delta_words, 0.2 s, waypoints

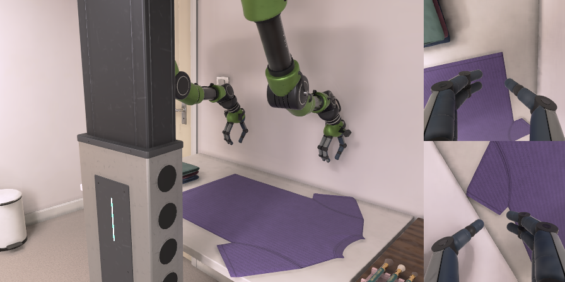R 482 407 1362, 0 100 0, -90 0 -43, 39, tips 0 -27 144, 12 29 146, -12 29 146. L 115 408 1617, 0 100 0, 88 0 47, 38, tips 0 27 144, 12 -28 146, -12 -28 146. Base. Camera 590, 0 25 97, 100 -1 0

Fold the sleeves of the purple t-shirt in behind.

R right 7 up 1 away 6 ccw 9 close 3t500498501i500499501m500499501 L right 3 up 1 away 2 ccw 9 close 3t500502501i500501500m500501500 B500500500
